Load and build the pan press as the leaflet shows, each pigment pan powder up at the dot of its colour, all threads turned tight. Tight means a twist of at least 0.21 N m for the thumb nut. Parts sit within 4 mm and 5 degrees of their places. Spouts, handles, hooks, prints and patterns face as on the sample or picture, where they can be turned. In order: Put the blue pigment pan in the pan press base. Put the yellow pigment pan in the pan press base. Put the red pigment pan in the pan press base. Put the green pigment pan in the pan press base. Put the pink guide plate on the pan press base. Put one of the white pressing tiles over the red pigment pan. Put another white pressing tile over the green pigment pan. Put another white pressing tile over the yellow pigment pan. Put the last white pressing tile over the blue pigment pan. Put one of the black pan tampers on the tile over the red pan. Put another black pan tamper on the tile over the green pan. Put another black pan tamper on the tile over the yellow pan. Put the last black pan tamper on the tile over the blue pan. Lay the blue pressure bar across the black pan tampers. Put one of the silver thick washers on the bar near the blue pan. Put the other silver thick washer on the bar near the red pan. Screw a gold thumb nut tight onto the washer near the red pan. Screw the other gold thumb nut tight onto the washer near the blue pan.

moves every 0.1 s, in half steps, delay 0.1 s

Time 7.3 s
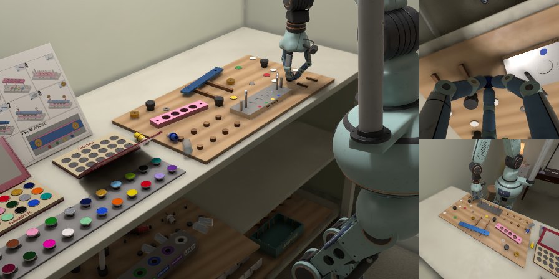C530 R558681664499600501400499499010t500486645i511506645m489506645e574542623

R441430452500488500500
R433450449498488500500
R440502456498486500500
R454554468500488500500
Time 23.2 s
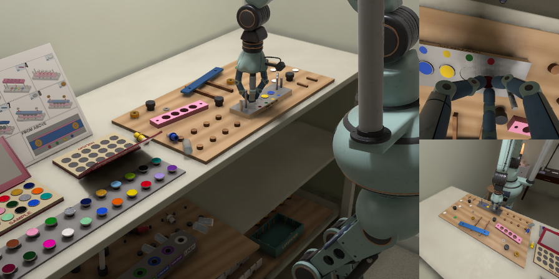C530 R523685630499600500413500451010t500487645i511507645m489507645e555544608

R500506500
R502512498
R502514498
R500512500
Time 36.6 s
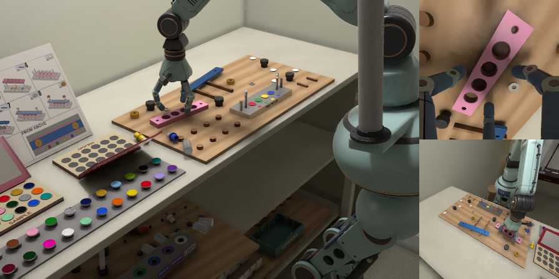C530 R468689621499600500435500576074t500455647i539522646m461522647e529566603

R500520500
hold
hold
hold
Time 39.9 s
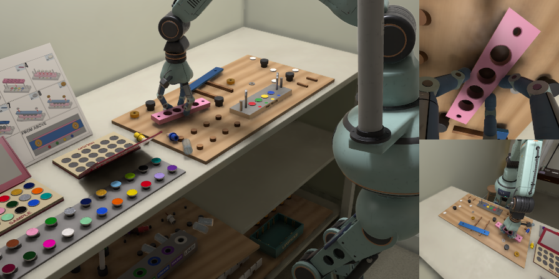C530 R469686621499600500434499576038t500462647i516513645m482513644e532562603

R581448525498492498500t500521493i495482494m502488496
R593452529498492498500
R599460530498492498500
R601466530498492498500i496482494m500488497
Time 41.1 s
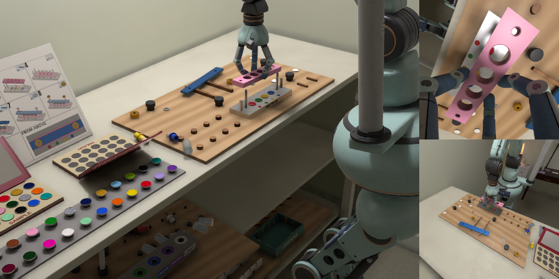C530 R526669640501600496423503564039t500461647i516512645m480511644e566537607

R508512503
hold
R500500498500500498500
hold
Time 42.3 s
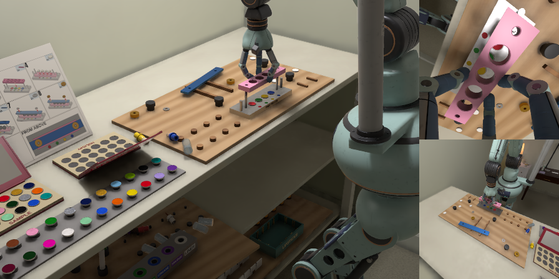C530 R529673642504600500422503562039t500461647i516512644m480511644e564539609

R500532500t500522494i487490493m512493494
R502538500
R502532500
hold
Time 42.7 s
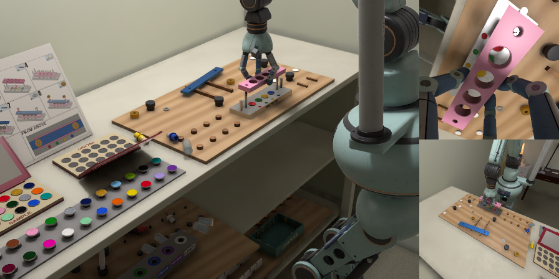C530 R529676641504600499422504562033t500461647i510512642m485512642e562540610

R500504500t500515496i492490495m508492496
Rt500508498i494495497m507496498
Rt500506499i494496498m506496498
Rt500505499i493496498m507497498
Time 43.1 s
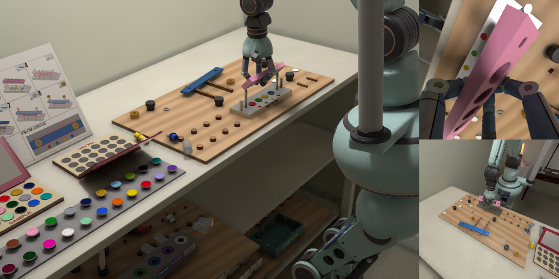C530 R529678642504600500422503562004t500484641i505502639m492504639e561542611

R500498500t500505499i492496497m508496497
R500496500502500498500t500506499i491496496m509496497
R500492500505500497500t500506499i490496495m510496496
R500486502505502495500t500507498i489495494m510495495
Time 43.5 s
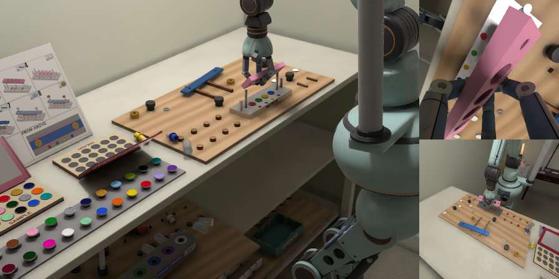C530 R529678642504600501422503562001t500487642i504501641m492503641e561541610

R502484502505502493500m511495494
R502482500507500493500t500507497i488495493
R500484500507500495500t500507497m512495494
R500488500505500495500i487495492
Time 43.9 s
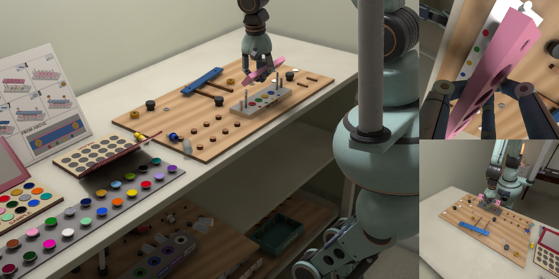C530 R529675642508600505422504563000t500488642i504500641m493503642e562540608

R500492502t500507497m512495493
R500496500502500498500t500508497
Rm513494493
Rt500508496i486494491
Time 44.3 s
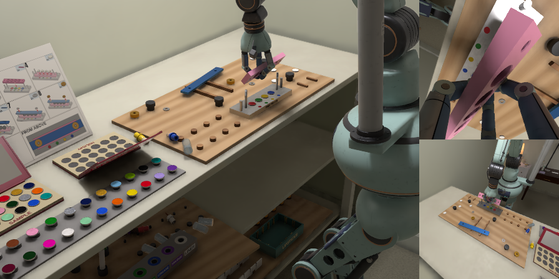C530 R529673642511599507423504563000t500489643i503501642m493503642e562539607

Rt500508496m513494492
R496498499t500509496i485493491m514494492
R492496497
R483494493i485493490
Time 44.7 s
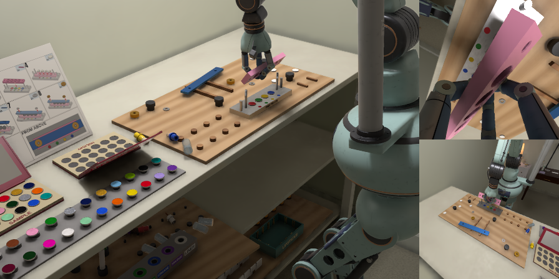C530 R529673642511599507423504563000t500489643i503501642m493503643e562539607

R471494489i484493489
R462496486t500510495m515494491
R452496482
R445496477
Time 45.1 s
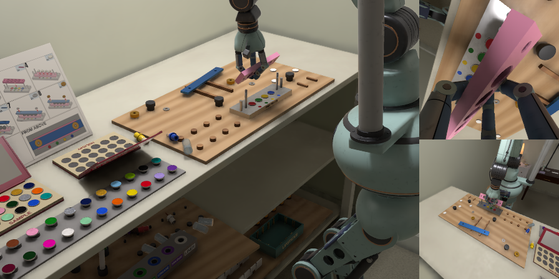C530 R523672640511599508422504563000t500489643i503501643m493503643e560540606

R437498476
R431500473
R427502472
R423502472
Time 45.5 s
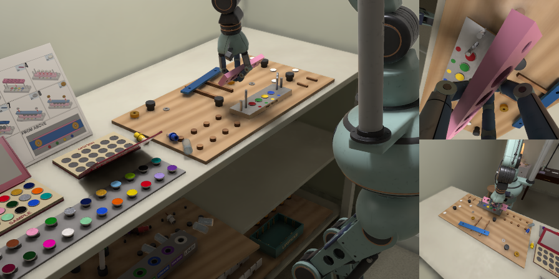C530 R510672634511599507423504563000t500489643i503501643m493503643e554543604

R423506472i483492488
R424510470
R424514470
R425516472502500502500
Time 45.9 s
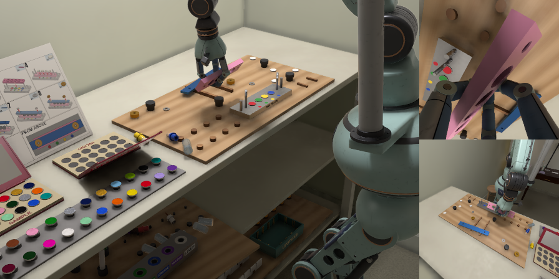C530 R492673627511599507423504563000t500489643i503501643m493503643e542551601

R429516473503500505500
R435518474505500509500
R441520476508500511500m515495492
R451520480512500514500i483493488
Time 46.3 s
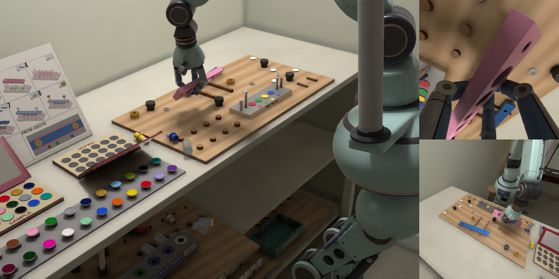C530 R477677621508599510423500563000t500489643i503501643m493503643e535557598

R458522481514500516500
R470522487515498519500
R481522491515500519500i483492488
R489522494515500519500
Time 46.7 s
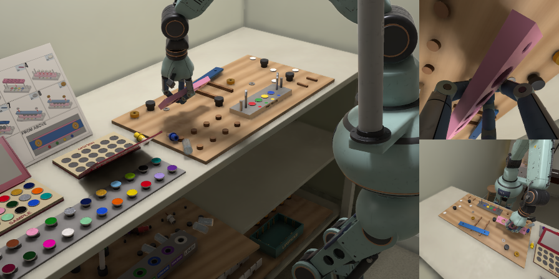C530 R469682618496598520423484562000t500489643i503501643m492503644e532559594

R496522497515500519500
R500520500516500517500
R502518498514500514500i482492487
R500516498510500512500
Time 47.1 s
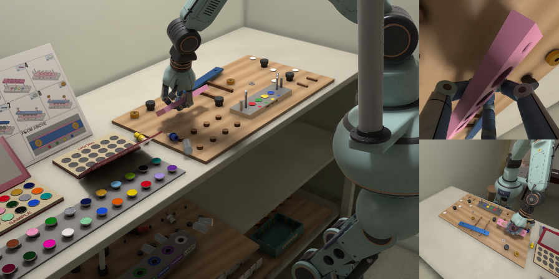C530 R467686617485594530426469560000t500489643i503501643m492503644e531559593

R500514498507500509500m516495491
R500510500
R500506500
hold
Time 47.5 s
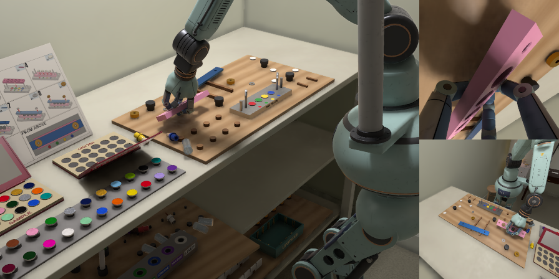C530 R468689617479591535428461558000t500489643i503501643m493504644e530560592

hold
R500500500
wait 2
R500500502t500505498i490496494m508497496
Rt500499500i499500500m501500500
Rt500498500i502501500m498501500
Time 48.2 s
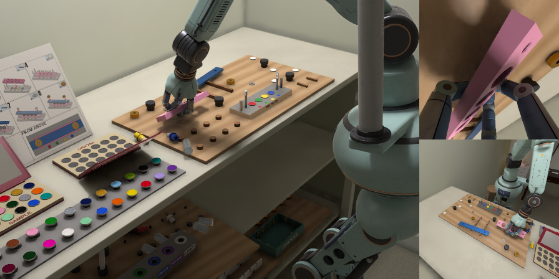C530 R467690617479591535428461558000t500489644i503501643m492504644e530560592

R498498502t500496500i503502500m497502500
Rt500489501i514508501m490506501
R500498500t500482501i517510502m487508501
R500498500t500481502i516510503m488508502
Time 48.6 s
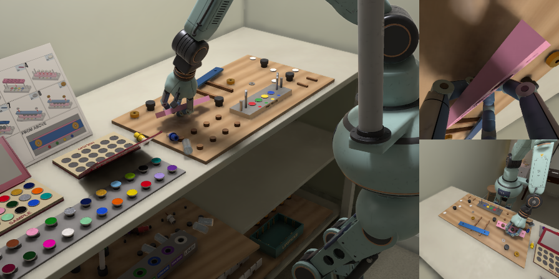C530 R467690617479591535428461558009t500483644i507504643m489506644e530560592

R500496500t500484501i510506502m492505501
R500496500t500492501m496503501
R502498500i503502501
R502498500t500498501
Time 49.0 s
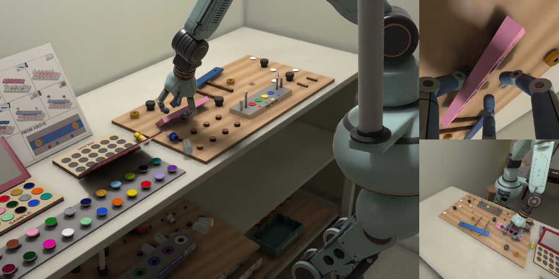C530 R467689617479591535429461558043t500465646i523513646m477513646e530560592

R500498500t500500501
R500498500t500501501
R500498500t500502501m499500500
R500498500t500503500
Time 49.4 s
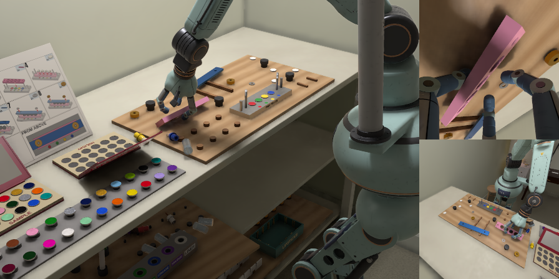C530 R467688617479591535428462558045t500465647i524514647m476514646e531560592

R500498500t500504500
hold
hold
hold
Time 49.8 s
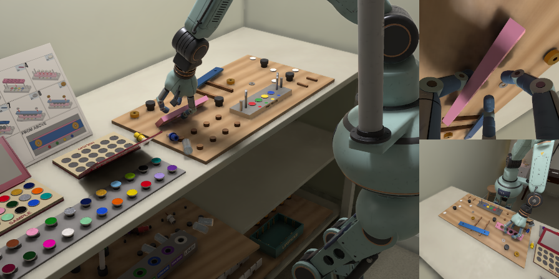C530 R467688617479591535428461558043t500468647i524514647m476514646e531559592

hold
hold
R502502498496500497500t500498499i503502500m497502500
R504504499491500494500t500486499i513508500m487508500
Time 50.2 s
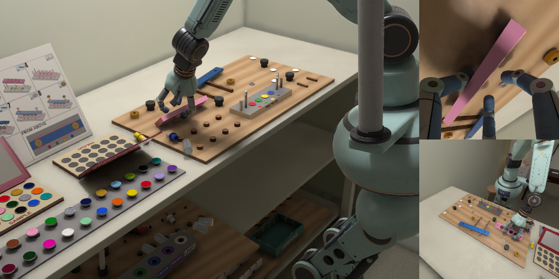C530 R467688617479592534428462558043t500468647i524514647m475514646e531559592

R504504501487500494500t500484500i514508500m486509500
R502504500487502494500
R502502500487502492500t500492500
R502502498487500492500t500493500
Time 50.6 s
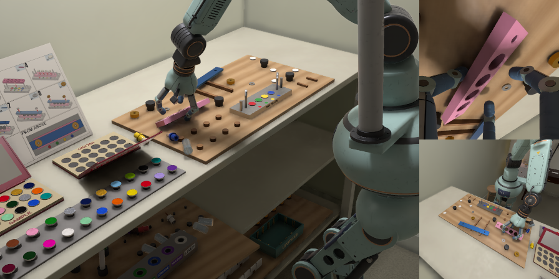C530 R468689617484595526427470562070t500457646i537522647m462522647e531560594

R502502500489500494500t500494500m499500500
R500502500489500494500t500496500
R500502500487500492500t500500501
R502502502487500492500t500504500
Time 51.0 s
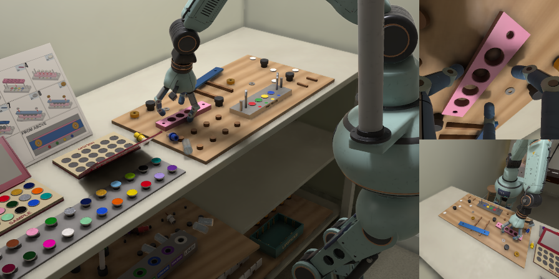C530 R468689617489598518426480564077t500450646i538522647m461522646e531561596

R502504502487502494500t500505500
R502504498487502494500
R506502499487500494500
R508502499489500494500
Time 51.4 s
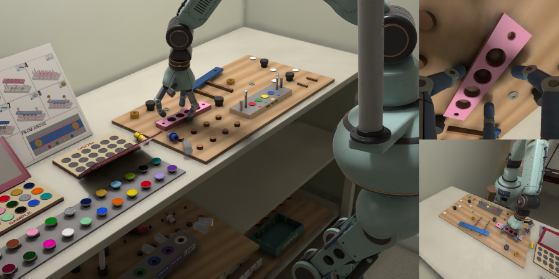C530 R469690617494599509426490566074t500454647i538522647m461522646e530563599

R508504501489502492500
R508504501489500492500
R510502504492500497500
R511500508
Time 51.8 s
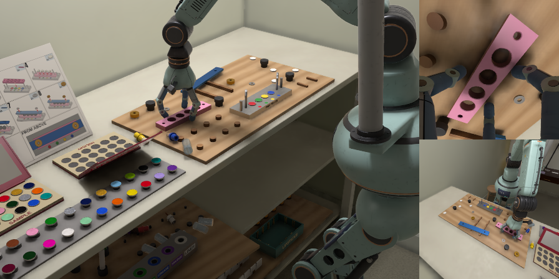C530 R471691617499600501425499567074t500455647i538522647m461522646e530564601

hold
R502500502
hold
hold
R498504502498502498500
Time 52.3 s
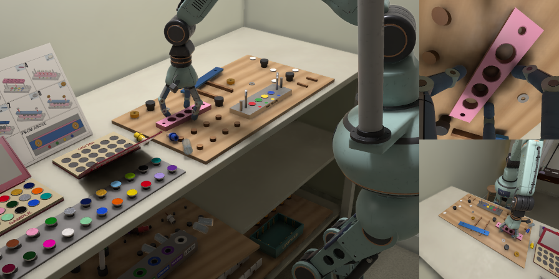C530 R472691618499600500426499567074t500455647i539522647m461522646e530564602

R496508501498506498500
R496506501
hold
hold
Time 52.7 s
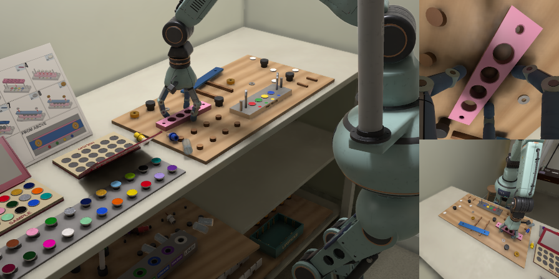C530 R471692618500600500427500569074t500455647i539522647m461522646e529565602

Rt500505500i496497500m504498500
hold
Rt500505500i496497500m504498500
Rt500505500i495498500m504498500
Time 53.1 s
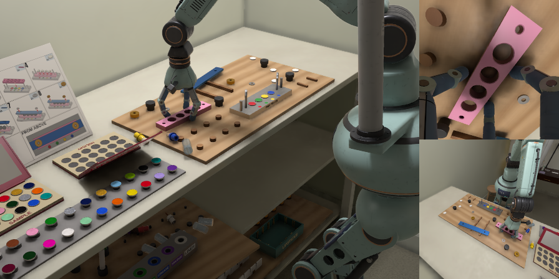C530 R471692618500600500427500569066t500459647i535520647m464521647e529565602

Rt500505500i495498500m504498500
Rt500505500i495498500m504497500
Rt500505500i495497500m504497500
Rt500500499i495497500m504497500
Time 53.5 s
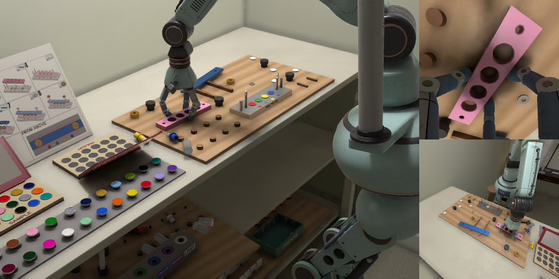C530 R471692618500600500427500569056t500464647i530518647m468518647e529565602

Ri500499500m504497500
Rm505497500
Rt500501500i498498499m501499500
Rt500508499i489493497m507495498
Rt500515496i482489493m515491494
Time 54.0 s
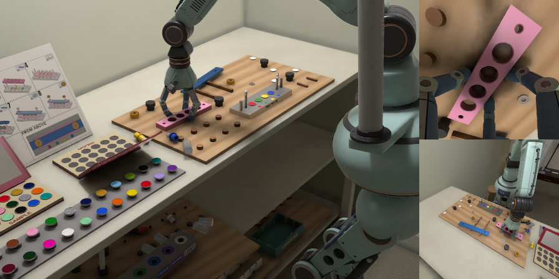C530 R471692618500600500427500569054t500462646i529517647m471517647e529565602

Rt500519494i479487491m519488491
Ri485488493m516489493
Rt500521494i488486494m510489495
Rt500519494i492486495m506489496
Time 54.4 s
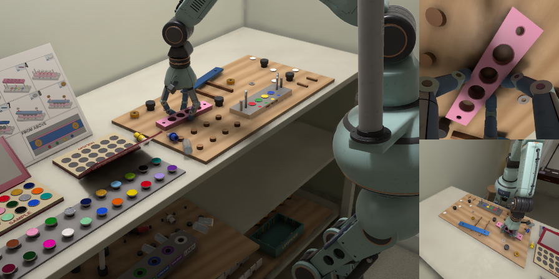C530 R471692618500600500427500569040t500464646i519516644m481515644e529565602

Ri493485495m505488496
hold
R500496500i494483494m505487496
R502482500
R506464501i494483495m504487497
R523446508500498500500
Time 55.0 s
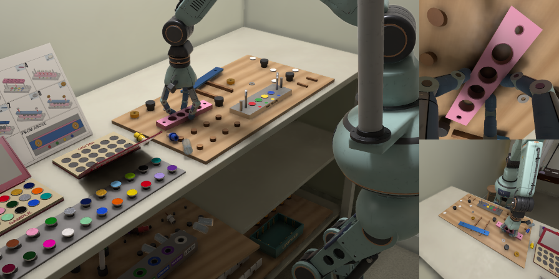C530 R471690618500600500427500569040t500463646i519514644m481514644e530564602

R544438517i495484495m502487497
R569442527498496498500
R586452532t500521494i496483495m502487497
R594462533498496498500
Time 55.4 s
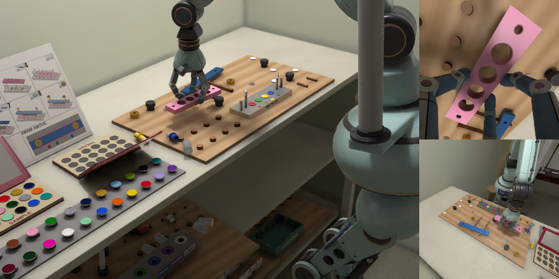C530 R483677623500600499426500567041t500462646i519514645m481513644e543551603

R598470536498496498500i497483496m501487497
R599478538499496496500
R601482538497496495500
R600488536496496497500
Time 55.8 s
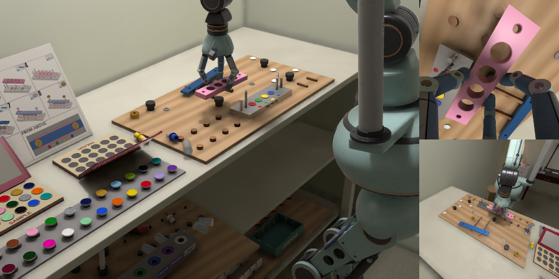C530 R501671630501600498424502565041t500461647i520513645m481512644e553543604

R600494536498496498500
R590498533
R575504526501498496500
R552510518
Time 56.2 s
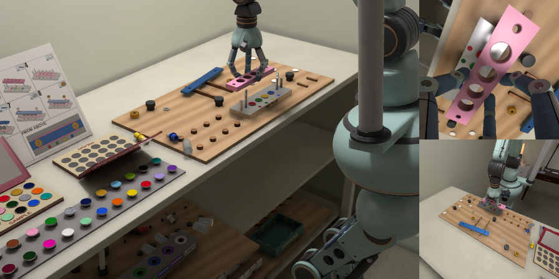C530 R524670638502600497423503563041t500461647i520513645m481512644e565538607

R531512511498498498500t500522493i496485495m500487497
R513508506
hold
hold
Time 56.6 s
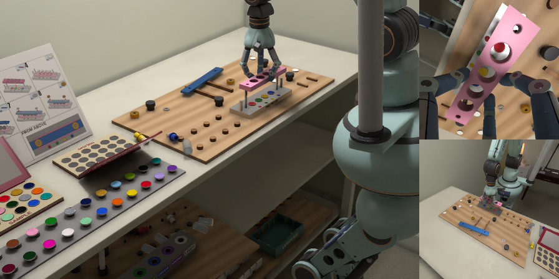C530 R530672641503600496422505562041t500461647i520513645m480512644e565538608

hold
R495500503
R493502507502502500500
R495504505
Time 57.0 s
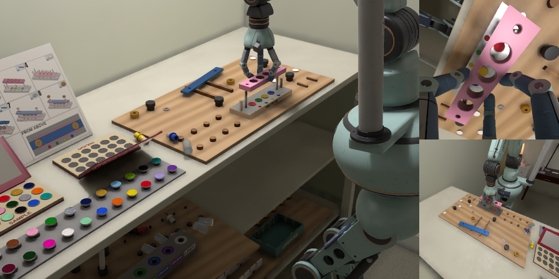C530 R530672641503600496422505562041t500461647i520513645m480512644e565538608

R500506502
R500508500
R500510500
hold
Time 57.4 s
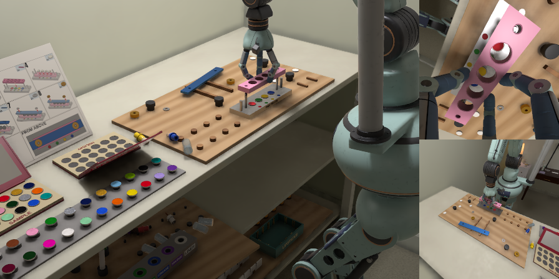C530 R529673642503600497422504563041t500461647i520513645m480512644e564539609

hold
hold
R500508500
R500518500
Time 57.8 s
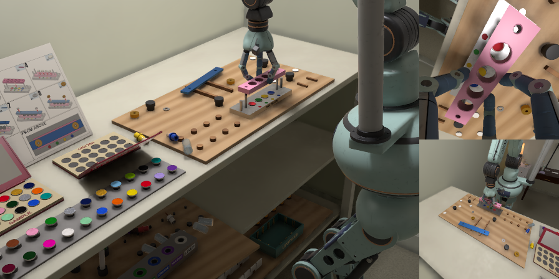C530 R529675642503600497422504563041t500461647i520513645m480512644e563540610

R500522500
R500518500
hold
R500502500
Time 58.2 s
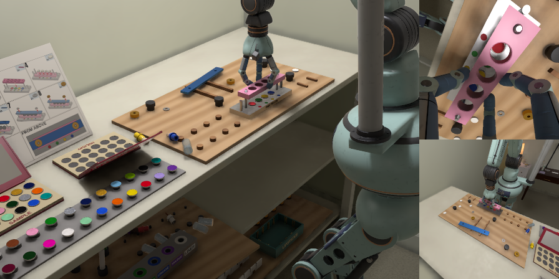C530 R529678642503600497422504563041t500461647i520513645m480512644e561542612

hold
hold
R500510500
R500522500
R500528500
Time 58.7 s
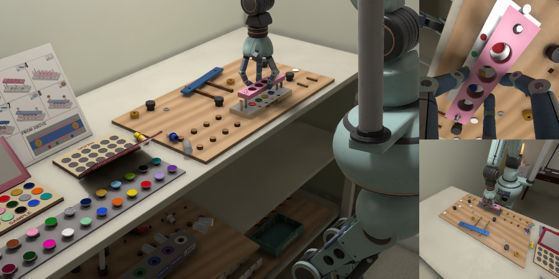C530 R529680642503600497422504563041t500461647i520513645m480512644e560543613

R500528500
R500524500
R500520500
R500514500
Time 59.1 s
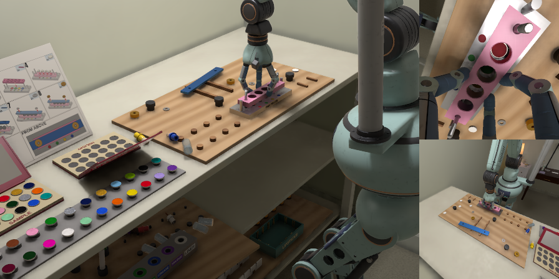C530 R529686642503600497422504563041t500461647i520513645m480512644e557546616

R500508500
R500504500
hold
hold
